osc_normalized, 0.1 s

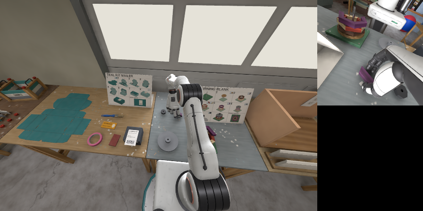R 615 44 25, 2 -25 -97, -100 6 -3, 46, tips 21 33 177, 33 100 178, 9 100 177, -14 57 94, -30 55 84. Base. Camera 19 164 799, 65 6 -76, 9 -100 0

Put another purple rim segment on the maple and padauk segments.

[0.000, 0.000, 0.000, 0.000, 0.000, 0.000, 0.32, 0.000, 0.000, 0.000, 0.000, 0.000, 0.000, 0.000, 0.000, 0.000, 0.000, 0.000, 0.000, 0.000, 0.000, 0.000, 0.000, 0.000, 0.000]
